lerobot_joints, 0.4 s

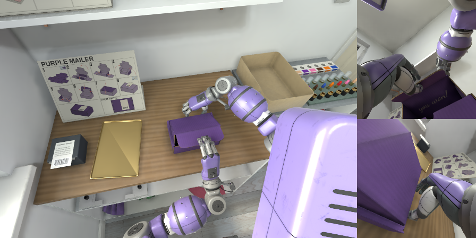R joints 109 15 -60 48 90 -73 -65, 678 -37 862, 17 0 -98, 6 100 1, 63, tips 16 8 124, 21 86 125, 4 86 125, -12 86 122. L joints 61 21 -76 116 -92 -77 86, 485 -17 947, 100 0 -4, -4 0 -100, 16, tips 15 -29 124, 21 -59 126, 4 -61 125, -12 -61 122. Torso joints 321. Base. Camera 198 154 1548, 56 -13 -82, -22 -98 0
{"right_j1.pos": 109.0, "right_j2.pos": 14.9, "right_j3.pos": -59.5, "right_j4.pos": 48.2, "right_j5.pos": 89.7, "right_j6.pos": -72.8, "right_j7.pos": -64.7, "right_grip.pos": 65, "right_thumb_x.pos": 15.6, "right_thumb_y.pos": 8.2, "right_thumb_z.pos": 124.0, "right_index_x.pos": 21.4, "right_index_y.pos": 85.7, "right_index_z.pos": 125.4, "right_middle_x.pos": 3.8, "right_middle_y.pos": 85.7, "right_middle_z.pos": 125.4, "right_ring_x.pos": -12.3, "right_ring_y.pos": 86.3, "right_ring_z.pos": 121.6, "left_j1.pos": 60.7, "left_j2.pos": 21.3, "left_j3.pos": -76.0, "left_j4.pos": 116.3, "left_j5.pos": -91.5, "left_j6.pos": -76.8, "left_j7.pos": 85.9, "left_grip.pos": 17, "left_thumb_x.pos": 15.3, "left_thumb_y.pos": -28.7, "left_thumb_z.pos": 124.2, "left_index_x.pos": 20.7, "left_index_y.pos": -58.6, "left_index_z.pos": 125.6, "left_middle_x.pos": 4.2, "left_middle_y.pos": -61.5, "left_middle_z.pos": 125.2, "left_ring_x.pos": -12.5, "left_ring_y.pos": -61.3, "left_ring_z.pos": 121.7, "t1.pos": 320.5, "forward.pos": 0.0, "left.pos": 0.0, "turn_left.pos": 0.0}

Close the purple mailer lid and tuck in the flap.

{"right_j1.pos": 109.0, "right_j2.pos": 14.9, "right_j3.pos": -59.5, "right_j4.pos": 48.2, "right_j5.pos": 89.7, "right_j6.pos": -72.8, "right_j7.pos": -64.7, "right_grip.pos": 66, "right_thumb_x.pos": 15.4, "right_thumb_y.pos": 8.2, "right_thumb_z.pos": 123.9, "right_index_x.pos": 21.6, "right_index_y.pos": 85.6, "right_index_z.pos": 125.4, "right_middle_x.pos": 3.9, "right_middle_y.pos": 85.5, "right_middle_z.pos": 125.2, "right_ring_x.pos": -12.2, "right_ring_y.pos": 86.5, "right_ring_z.pos": 121.6, "left_j1.pos": 60.7, "left_j2.pos": 21.3, "left_j3.pos": -76.0, "left_j4.pos": 116.3, "left_j5.pos": -91.5, "left_j6.pos": -76.8, "left_j7.pos": 85.9, "left_grip.pos": 3, "left_thumb_x.pos": 15.4, "left_thumb_y.pos": -35.7, "left_thumb_z.pos": 124.3, "left_index_x.pos": 20.7, "left_index_y.pos": -50.1, "left_index_z.pos": 125.3, "left_middle_x.pos": 4.2, "left_middle_y.pos": -53.3, "left_middle_z.pos": 125.3, "left_ring_x.pos": -12.5, "left_ring_y.pos": -53.2, "left_ring_z.pos": 121.8, "t1.pos": 320.5, "forward.pos": 0.0, "left.pos": -0.1, "turn_left.pos": 0.0}
